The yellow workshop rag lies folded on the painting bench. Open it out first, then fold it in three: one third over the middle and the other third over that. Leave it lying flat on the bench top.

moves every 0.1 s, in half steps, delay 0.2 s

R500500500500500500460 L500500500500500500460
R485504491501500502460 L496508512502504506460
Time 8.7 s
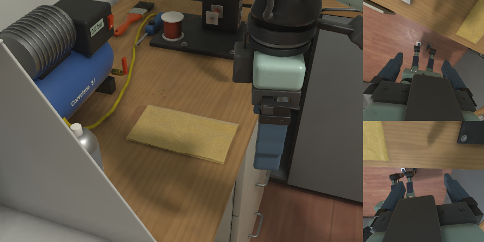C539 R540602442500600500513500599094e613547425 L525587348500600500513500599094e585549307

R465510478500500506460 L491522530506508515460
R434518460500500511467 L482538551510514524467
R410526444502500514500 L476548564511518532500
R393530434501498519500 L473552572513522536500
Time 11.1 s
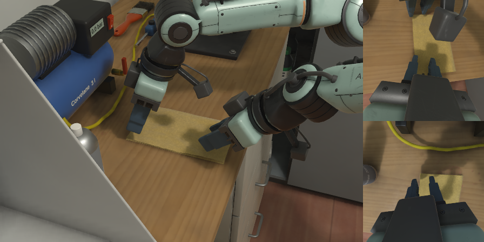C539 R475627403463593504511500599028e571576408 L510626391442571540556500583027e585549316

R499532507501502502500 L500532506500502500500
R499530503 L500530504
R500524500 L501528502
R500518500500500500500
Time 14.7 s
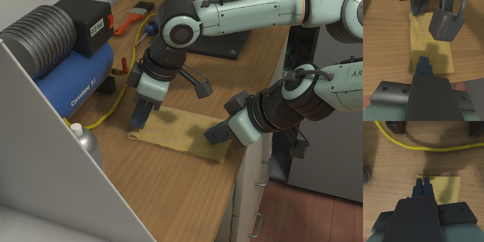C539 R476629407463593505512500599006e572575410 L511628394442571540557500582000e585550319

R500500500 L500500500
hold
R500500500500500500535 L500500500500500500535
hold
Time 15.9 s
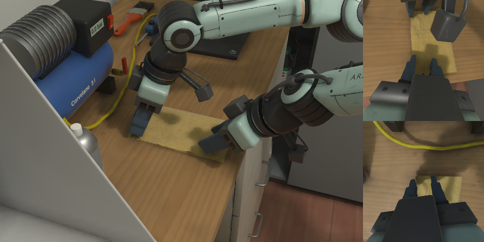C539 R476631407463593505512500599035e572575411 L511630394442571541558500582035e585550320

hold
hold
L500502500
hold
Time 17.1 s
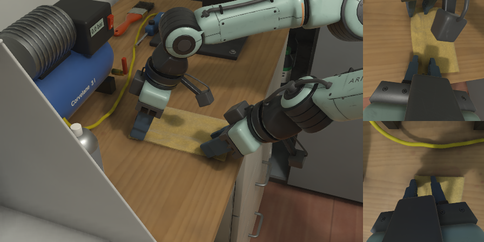C539 R476634407463593505513500599034e572575411 L511632394442571541558500582026e585550321

R500502504500500500497 L500502504500500500497
R500502504 L502502506
R502502504502500499497 L502502506500500500497
hold
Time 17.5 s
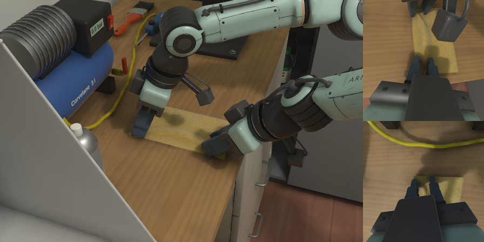C539 R476634408463593504513501599028e573575412 L511632395442570541558500582020e585550322

R500502504500500500497 L502502504501500497497
R500502504500500500500
R500502504500500500497 L502502504499500498497
L501502502500500500500
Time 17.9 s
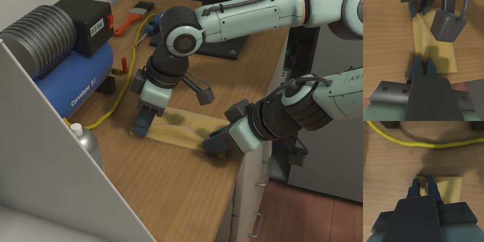C539 R477634408463593505513500599023e573575412 L511632395442571541558500582014e585550322

R499502503500500500497 L501502502500500500497
hold
R498502501500500500497 L500502500500500500497
hold
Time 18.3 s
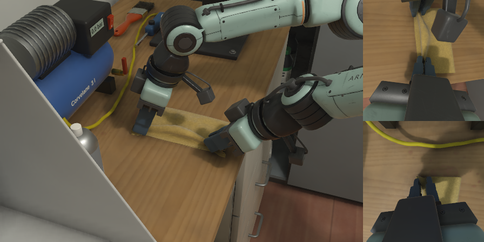C539 R477634409463593504513500599017e573575412 L511632396442571541558500582007e585550322

R498502501500500500497
hold
R498502501500500500497
R498502501500500500524 L500502500499500498527
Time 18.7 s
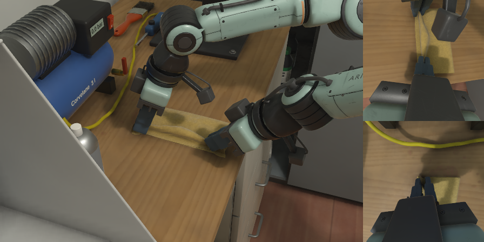C539 R477634409463593504513500599011e573575412 L511632396442570541558500582002e585550323

hold
hold
L499502498500500500500
hold
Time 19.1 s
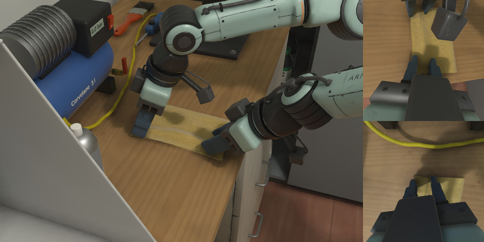C539 R477634409463593504513500599035e573575412 L512632396442571541558500582029e585550322

hold
hold
hold
R499494498 L497494497
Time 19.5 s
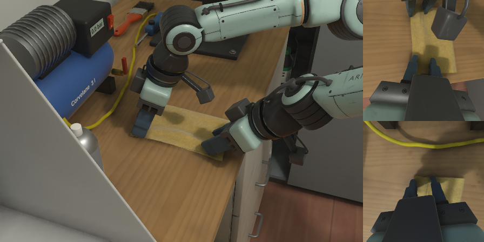C539 R477634409463593504513500599035e573575412 L512632396442571541558500582029e585550322

R498486494 L498486494
R496482491 L496480491
R497482488 L495482489
L497488493
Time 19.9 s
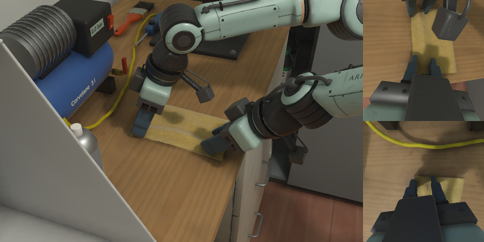C539 R476632408463593504513500599035e573575412 L511631395442571541558500582029e585550322

R498494496
hold
hold
hold
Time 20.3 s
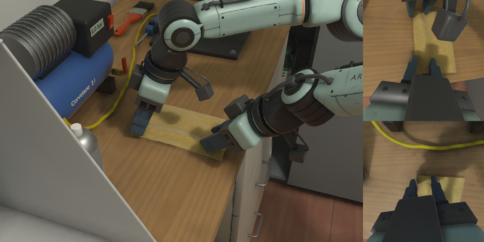C539 R476631407463593504513500599035e572575411 L511629394442571541558500582029e585550319

L498502501500490500507
L496504502500480500500
L497506503502470499500
L498508505502468499500
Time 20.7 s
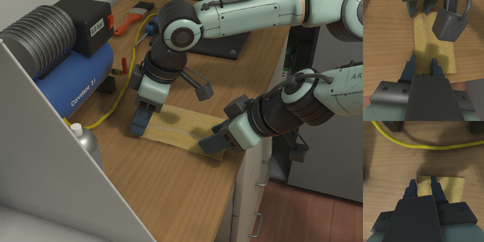C539 R476631407463593504513500599035e572575411 L511629394441571539556500583036e585550320

L497514503502474499500
L499518503500484500500
L500516500
hold
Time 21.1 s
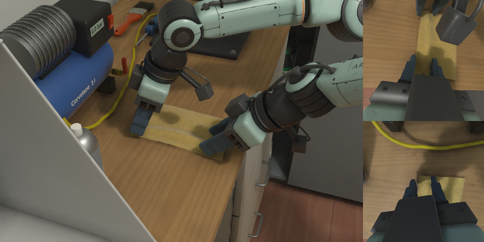C539 R476631407463593504513500599035e572575411 L510631394436571530541499591036e587550326

hold
hold
L500504500500500500536
hold
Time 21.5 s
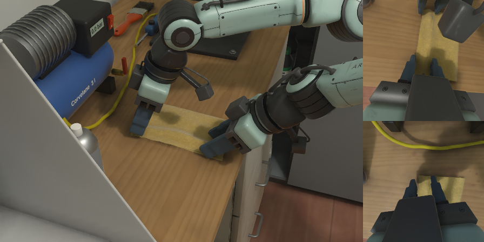C539 R476631407463593504513500599035e572575411 L510632395435571529540499592036e587551328

hold
hold
hold
hold
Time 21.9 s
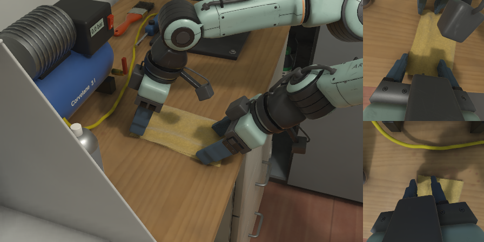C539 R476631407463593504513500599035e572575411 L510632395435570529540499592072e587551328

hold
hold
hold
hold
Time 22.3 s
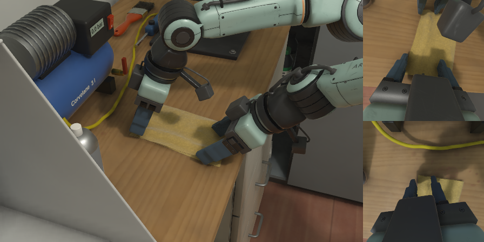C539 R476631407463593504513500599035e572575411 L510632395435570529540499592072e587551328

hold
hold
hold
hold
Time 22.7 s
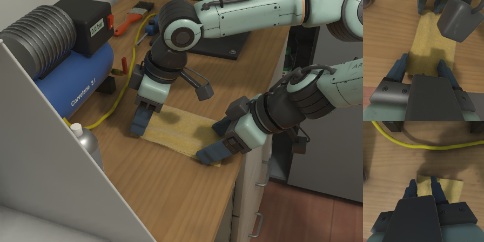C539 R476631407463593504513500599035e572575411 L510632395435570529540499592072e587551328

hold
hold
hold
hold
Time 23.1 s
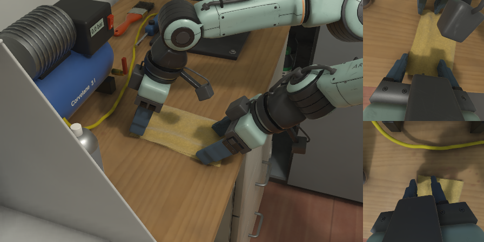C539 R476631407463593504513500599035e572575411 L510632395435570529540499592072e587551328

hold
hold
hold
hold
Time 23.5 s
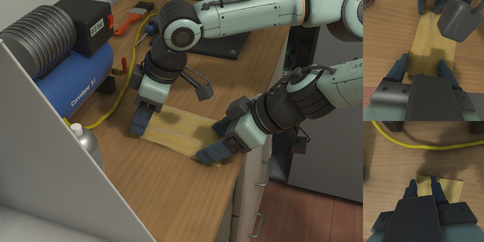C539 R476631407463593504513500599035e572575411 L510632395435570529540499592072e587551328

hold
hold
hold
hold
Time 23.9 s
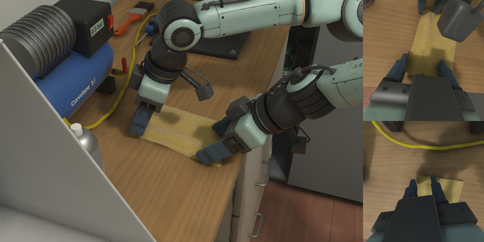C539 R476631407463593504513500599035e572575411 L510632395435570529540499592072e587551328

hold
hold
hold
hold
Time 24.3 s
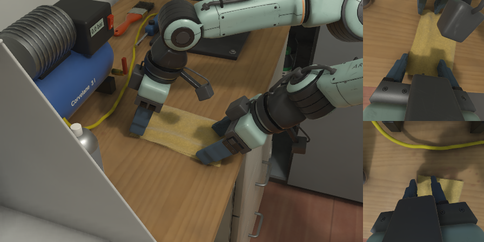C539 R476631407463593504513500599035e572575411 L510632395435570529540499592072e587551328

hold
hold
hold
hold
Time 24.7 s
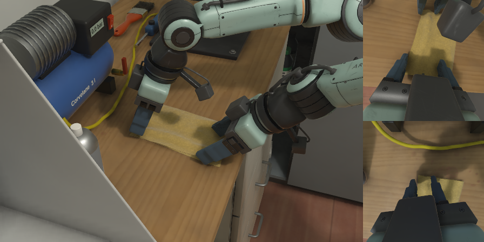C539 R476631407463593504513500599035e572575411 L510632395435570529540499592072e587551328

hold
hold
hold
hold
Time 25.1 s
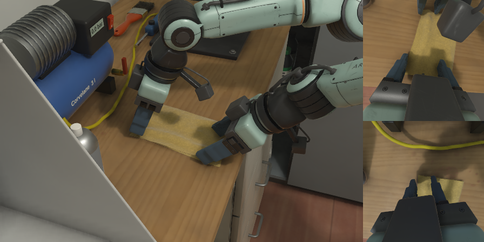C539 R476631407463593504513500599035e572575411 L510632395435570529540499592072e587551328

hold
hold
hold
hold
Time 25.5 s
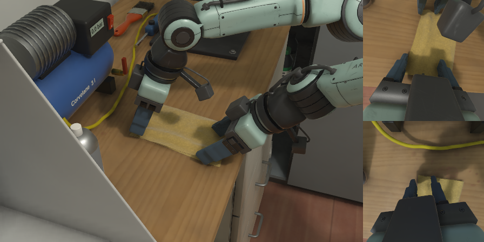C539 R476631407463593504513500599035e572575411 L510632395435570529540499592072e587551328

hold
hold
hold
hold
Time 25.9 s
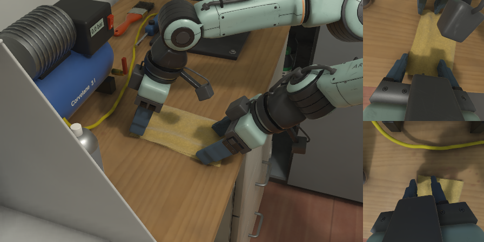C539 R476631407463593504513500599035e572575411 L510632395435570529540499592072e587551328

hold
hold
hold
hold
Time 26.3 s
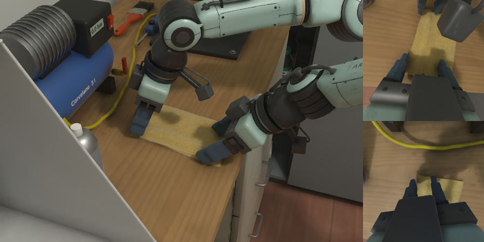C539 R476631407463593504513500599035e572575411 L510632395435570529540499592072e587551328

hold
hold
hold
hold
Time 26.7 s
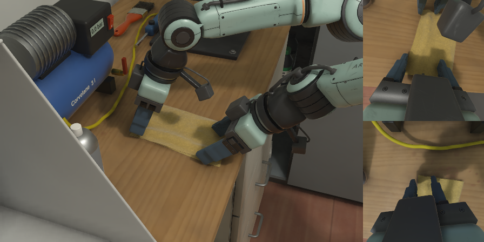C539 R476631407463593504513500599035e572575411 L510632395435570529540499592072e587551328

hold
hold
L499492498
L499480498
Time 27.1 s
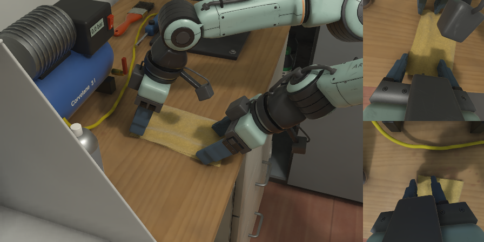C539 R476631407463593504513500599035e572575411 L510632395435570529540499592072e587551328

L500478500
hold
hold
hold
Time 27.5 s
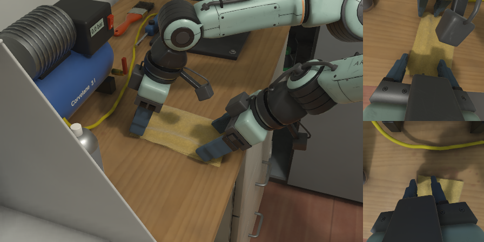C539 R476631407463593504513500599035e572575411 L510630395435571528539499592072e587550327

hold
L500500500500500500466
hold
hold
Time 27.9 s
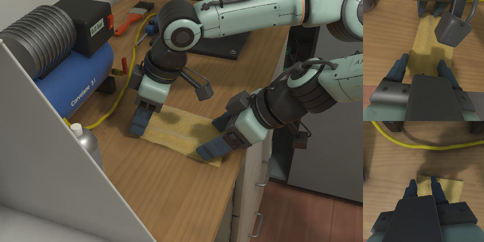C539 R476631407463593504513500599035e572575411 L510629395435571529539499592072e587550326

hold
L500502496500504500500
L503502486498512501500
L505504476498518501500
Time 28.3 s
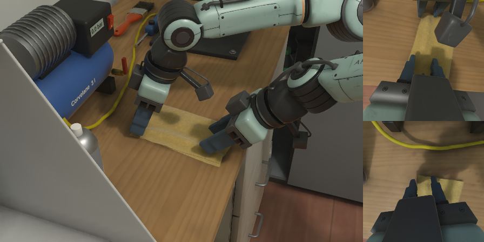C539 R476631407463593504513500599035e572575411 L510629395435571529540499592038e587550326

L508506473498522501500
L508510477498520501500
L505516487
L502516495
